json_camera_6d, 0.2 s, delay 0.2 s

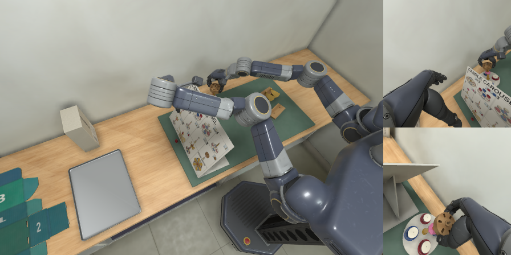R 131 -225 1062, -4 51 86, -75 -59 31, 53, tips 15 11 125, 24 79 125, 6 80 125, -10 43 56, -22 42 51. L -66 -118 723, 13 37 92, 27 88 -39, 96, tips 15 12 123, 21 -106 124, 4 -106 125, -13 -107 122, -28 -104 102. Base. Camera 981, 4 -51 -86
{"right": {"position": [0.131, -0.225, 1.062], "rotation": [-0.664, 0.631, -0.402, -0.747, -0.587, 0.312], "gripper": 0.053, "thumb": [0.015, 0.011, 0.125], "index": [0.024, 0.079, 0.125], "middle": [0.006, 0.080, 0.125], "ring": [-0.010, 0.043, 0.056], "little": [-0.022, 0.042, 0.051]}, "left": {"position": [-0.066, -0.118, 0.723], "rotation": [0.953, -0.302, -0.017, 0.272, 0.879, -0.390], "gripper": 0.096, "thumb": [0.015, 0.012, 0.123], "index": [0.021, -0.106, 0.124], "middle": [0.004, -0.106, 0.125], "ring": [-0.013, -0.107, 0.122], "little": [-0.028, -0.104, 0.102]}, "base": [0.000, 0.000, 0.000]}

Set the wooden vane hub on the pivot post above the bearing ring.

{"right": {"position": [0.130, -0.226, 1.061], "rotation": [-0.664, 0.631, -0.402, -0.747, -0.586, 0.313], "gripper": 0.055, "thumb": [0.015, 0.009, 0.125], "index": [0.024, 0.080, 0.125], "middle": [0.006, 0.081, 0.126], "ring": [-0.011, 0.042, 0.056], "little": [-0.022, 0.042, 0.051]}, "left": {"position": [-0.066, -0.118, 0.723], "rotation": [0.953, -0.302, -0.016, 0.272, 0.879, -0.392], "gripper": 0.096, "thumb": [0.015, 0.012, 0.123], "index": [0.021, -0.106, 0.124], "middle": [0.004, -0.106, 0.125], "ring": [-0.013, -0.107, 0.122], "little": [-0.028, -0.104, 0.102]}, "base": [0.000, 0.000, 0.000]}
